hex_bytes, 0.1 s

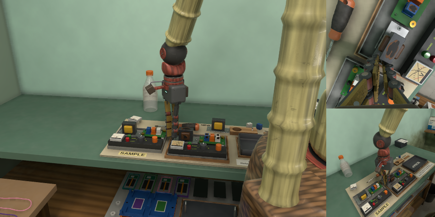R 31 443 886, 0 100 0, 36 0 -93, 6. Base. Camera 1375, 0 37 93, 100 1 0

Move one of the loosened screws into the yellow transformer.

8157FB73A800800800FFF800800800
